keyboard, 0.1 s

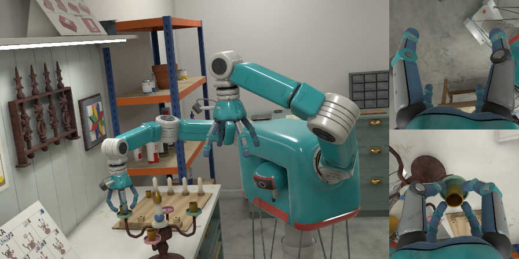R -298 552 1463, 2 100 -1, -30 2 95, 40, tips 0 -27 123, 27 0 123, 0 27 123, -27 0 123. L 71 284 1116, 0 100 0, -40 0 92, 126, tips 0 73 123, 73 0 123, 0 -73 123, -73 0 123. Base. Camera 774, -2 20 98, 100 9 0

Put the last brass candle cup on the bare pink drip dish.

R> r12 z2 thumb 0 -1 0 index 2 0 0 middle 0 2 1
